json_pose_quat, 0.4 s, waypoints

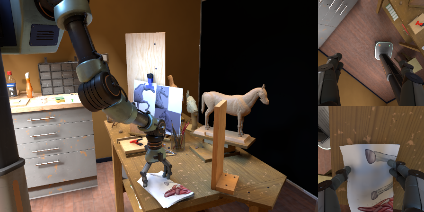R 263 -438 797, 3 -2 -100, 86 -51 3, 87, tips 0 -56 145, 12 45 146, -12 51 147. L 313 327 1377, 0 0 -100, 0 -100 0, 126, tips 0 75 145, 12 -74 147, -12 -74 147. Camera -561 -846 1353, 87 42 -25, 43 -90 -1
{"right": {"position": [0.263, -0.438, 0.797], "rotation": [0.014, 0.870, 0.493, 0.009], "gripper": 0.087, "thumb": [0.000, -0.056, 0.145], "index": [0.012, 0.045, 0.146], "middle": [-0.012, 0.051, 0.147]}, "left": {"position": [0.313, 0.327, 1.377], "rotation": [0.000, 1.000, 0.000, -0.001], "gripper": 0.126, "thumb": [0.000, 0.075, 0.145], "index": [0.012, -0.074, 0.147], "middle": [-0.012, -0.074, 0.147]}}

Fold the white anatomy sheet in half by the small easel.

{"right": {"position": [0.264, -0.439, 0.794], "rotation": [0.017, 0.870, 0.493, 0.010], "gripper": 0.097, "thumb": [0.000, -0.059, 0.146], "index": [0.012, 0.058, 0.147], "middle": [-0.012, 0.053, 0.147]}}
